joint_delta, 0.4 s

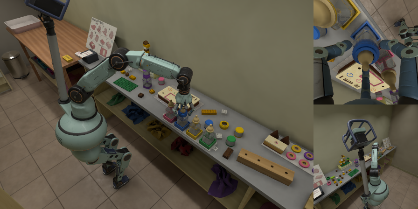R joints 56 39 61 9 74 -170, 345 -504 126, 0 0 -100, -38 93 0, 64, tips 0 -40 146, 35 20 147, -35 20 146. Torso joints 215. Base. Camera -323 -1113 1001, 46 58 -67, 76 -65 -5

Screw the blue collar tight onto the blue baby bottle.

R501499502502498497491t500504500i495498500m504498500 B500500500
